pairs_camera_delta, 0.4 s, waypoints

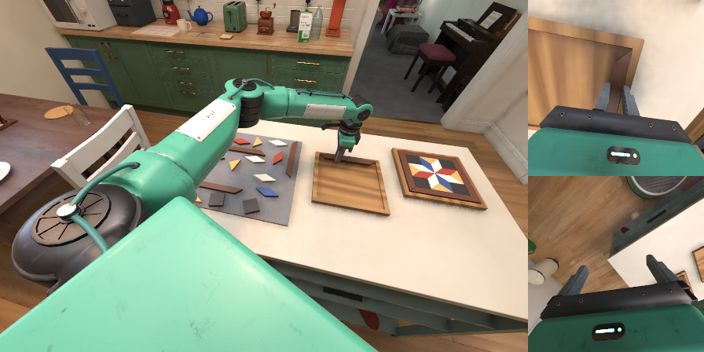R 610 203 179, 0 65 76, -79 -46 40, 110. L 295 -79 779, 0 65 76, 23 -74 63, 22. Base. Head 38 49. Camera 579, 0 -65 -76

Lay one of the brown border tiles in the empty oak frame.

R: position x=+0 y=+0 z=+0 rotation rx=+0.0 ry=+0.1 rz=+0.0 | L: position x=+0 y=+1 z=+3 rotation rx=+0.0 ry=+0.0 rz=+0.0 grip=-22 | base forward=+0 left=+0 turn_left=+0.0 | head pan=-0.1 tilt=+0.0
